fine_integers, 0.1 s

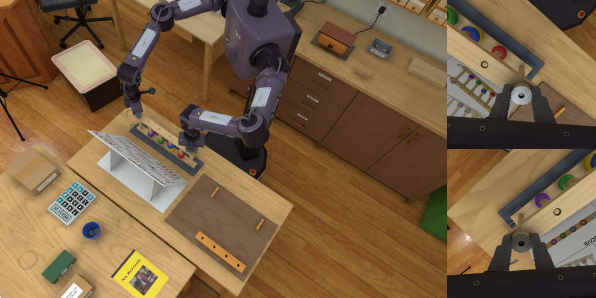R 584 -28 1025, 0 1 -100, 1 100 1, 28. L 409 246 1025, 0 0 -100, -90 43 0, 29. Base. Camera 641 887 2326, -25 -40 -88, -92 38 9
58389,-2776,102524,-234,-31386,-94,2813,40853,24570,102524,16785,-26537,37,2893,0,0,0

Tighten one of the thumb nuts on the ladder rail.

58414,-2852,102439,-134,-31390,-55,4350,40876,24702,102534,16882,-26509,5,4393,-7,2,-1
